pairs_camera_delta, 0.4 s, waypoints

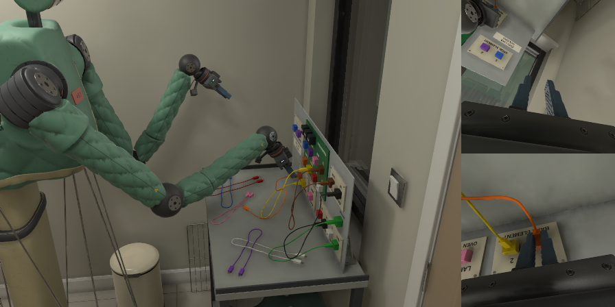R 255 84 1873, 55 73 41, -11 -43 90, 11. L -17 -248 1927, 72 54 43, -39 -20 90, 24. Base. Camera 983, -2 -90 -44

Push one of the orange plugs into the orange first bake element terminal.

R: position x=+13 y=-1 z=+2 rotation rx=+0.1 ry=+0.5 rz=-0.7 grip=-11 | L: position x=+1 y=+0 z=+1 rotation rx=+0.1 ry=+0.3 rz=+0.8 | base forward=+0 left=+0 turn_left=+0.0
